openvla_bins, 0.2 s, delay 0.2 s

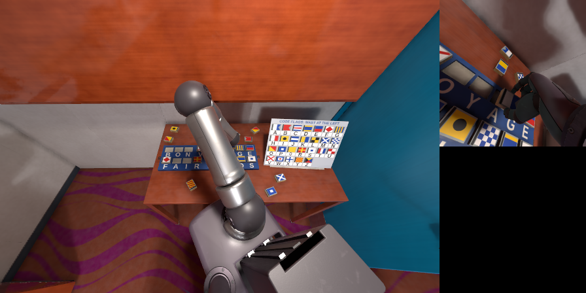R 70 -10 948, 13 58 80, -1 -81 59, 24, tips 14 20 124, 16 72 125, 6 45 62, -11 43 56, -22 42 51. Base. Camera 832, 0 -59 -81

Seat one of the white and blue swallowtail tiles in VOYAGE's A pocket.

128 129 125 128 128 128 23 128 128 128 128 128 128 128 128 128 128 128 128 128 128 128 126 129 128
